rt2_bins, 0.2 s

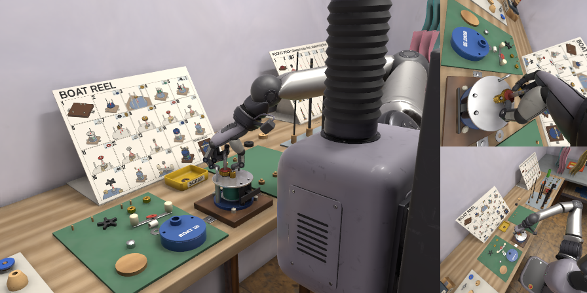R 408 -129 80, 0 0 -100, 74 67 0, 14, tips 15 20 91, 15 57 92, 6 37 57, -9 35 50. Base. Camera -158 409 429, 69 -64 -35, -69 -72 -5

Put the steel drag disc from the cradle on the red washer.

0 128 128 128 128 128 128 201 128 128 128 128 128 128 128 128 128 128 128 128 128 128 128
